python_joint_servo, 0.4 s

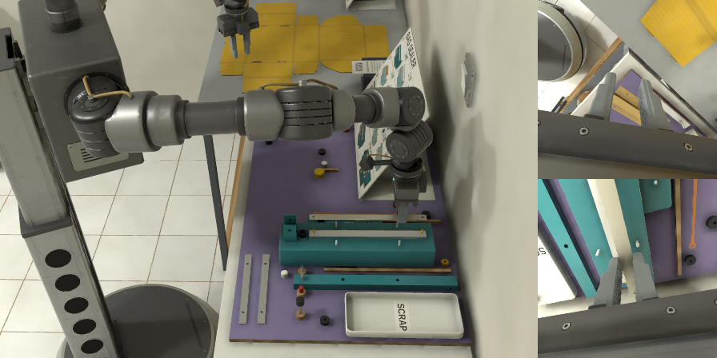R joints 98 29 -127 55 -66 24 -37, 646 -405 929, 0 0 -100, 39 92 0, 15. L joints -60 143 40 107 -55 14 70, 510 340 985, 0 0 -100, 99 11 0, 28. Torso joints 766. Base. Camera 60 -1338 1973, 22 73 -65, 94 -33 -6
right.servo_j([1.715, 0.507, -2.219, 0.967, -1.145, 0.423, -0.654])
right.gripper.move(0.015)
left.servo_j([-1.039, 2.490, 0.706, 1.872, -0.960, 0.250, 1.229])
left.gripper.move(0.028)
torso.move(0.766)
base.move(0.000, 0.000, 0.000)

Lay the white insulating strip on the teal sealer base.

right.servo_j([1.681, 0.522, -2.224, 0.955, -1.119, 0.413, -0.668])
right.gripper.move(0.011)
left.servo_j([-1.040, 2.489, 0.706, 1.871, -0.960, 0.250, 1.227])
